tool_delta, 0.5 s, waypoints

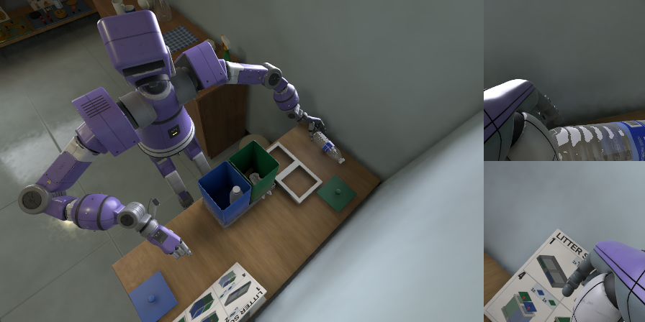R -191 904 130, 35 91 -24, 75 -42 -51, 27, tips 15 18 124, 15 76 125, 6 43 74, -10 40 66. L 464 1108 785, 38 71 -59, -84 0 -54, 55, tips 15 1 125, 15 -94 126, 6 -44 75, -10 -40 67. Base. Camera 1145, 2 88 48, 100 -2 0

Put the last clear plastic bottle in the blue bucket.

R500500500500500500501t500500500i500500500m500500499r500500500 L498500502500500500495t500496500i500504500m500500500r500500499
